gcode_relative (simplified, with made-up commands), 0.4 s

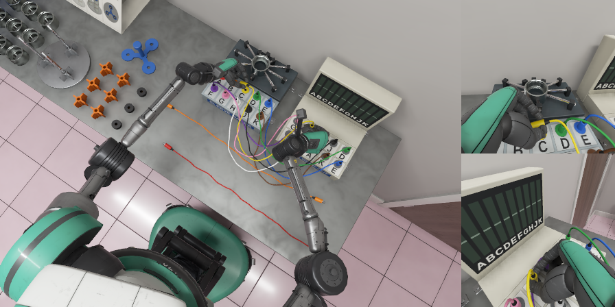R 681 -122 905, 56 27 -78, 38 -93 -5, 3, tips 14 32 125, 17 57 126, 7 44 66, -10 41 59, -21 40 53. L 687 153 919, 9 -66 -75, -99 -13 0, 1, tips 15 -35 124, 16 -59 125, 6 -44 66, -10 -42 59, -21 -40 53. Base. Camera 275 -58 1877, 18 12 -98, 54 -84 0

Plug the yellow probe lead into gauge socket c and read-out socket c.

T1 G91 G1 X-1.2 Y0.3 Z-5.9 A0.0 B0.0 C0.0 S0.0
T1 M100 (thumb) 0.2 2.1 0.1
T1 M100 (index) 0.1 -1.2 -0.4
T1 M100 (little) -0.5 0.0 1.0
T2 G91 G1 X0.0 Y0.0 Z0.0 A0.0 B0.0 C0.0 S0.0
